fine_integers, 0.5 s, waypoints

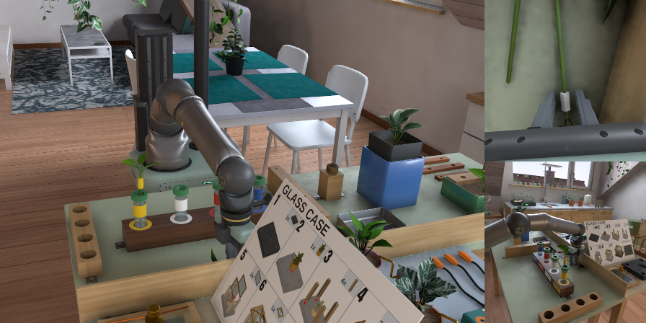R 729 -6 16, -1 3 -100, 98 22 0, 30. Camera 1649 -369 711, -85 34 -41, 35 93 4
72870,-597,1608,-19488,-24265,-327,2971

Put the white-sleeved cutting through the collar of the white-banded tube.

72868,-682,1400,-19611,-24184,-342,1171
